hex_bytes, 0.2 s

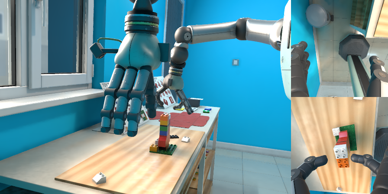R 108 182 1144, -14 99 7, 91 15 -40, 44, tips 0 -32 129, 23 100 132, 0 29 130, -23 101 130. L -9 94 471, 0 100 0, 36 0 93, 126, tips 0 76 145, 23 -74 147, 0 -74 147, -23 -74 147. Base. Camera 373, 1 12 99, 100 -5 0

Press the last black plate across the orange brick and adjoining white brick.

8A17CD79580C867A2AA6C80080080080080E7FC800800800800800800800800800800800800000800800800800800800800800800800800800800800800
